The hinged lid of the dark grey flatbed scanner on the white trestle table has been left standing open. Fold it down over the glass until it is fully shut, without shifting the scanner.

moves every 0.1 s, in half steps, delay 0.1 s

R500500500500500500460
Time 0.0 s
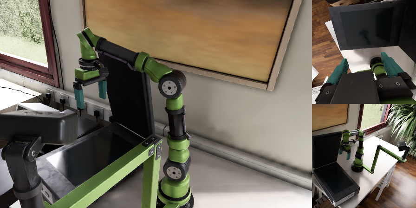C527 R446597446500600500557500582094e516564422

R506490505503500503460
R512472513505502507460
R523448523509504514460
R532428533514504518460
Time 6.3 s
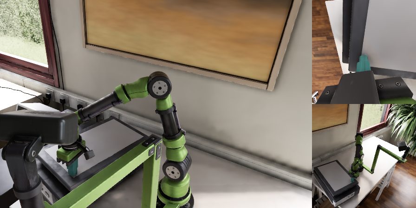C527 R432657418493600503537500593000e505567425

R500474500500500503540
R503434500500500503540
R506402500501500501540
R507394498500500500540
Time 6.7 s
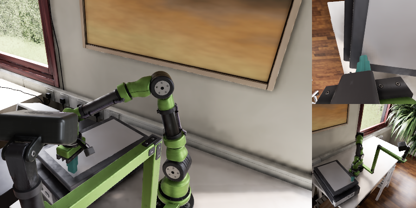C527 R432652417492600503537500593000e508566423

R507398498500500500540
R504418498500500500540
R504444498500500500540
R503472500500500500539
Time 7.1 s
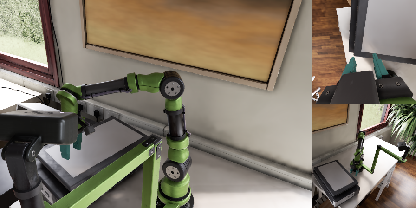C527 R433631417492600503536500593055e515564420

hold
hold
hold
hold
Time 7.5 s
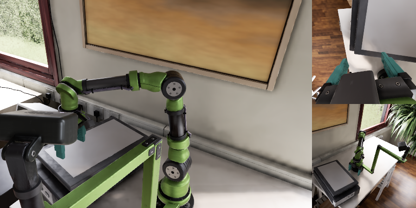C527 R434627417492600503536500593094e516564420

hold
hold
hold
hold
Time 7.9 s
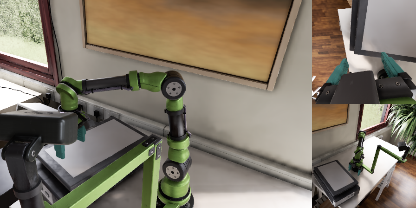C527 R434628417492600503536500593094e516564420

hold
hold
hold
hold
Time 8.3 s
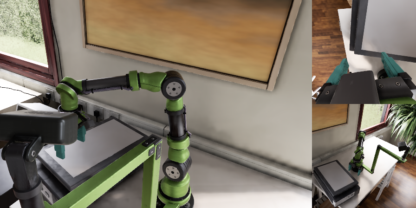C527 R434628417492600503536500593094e516564420

done
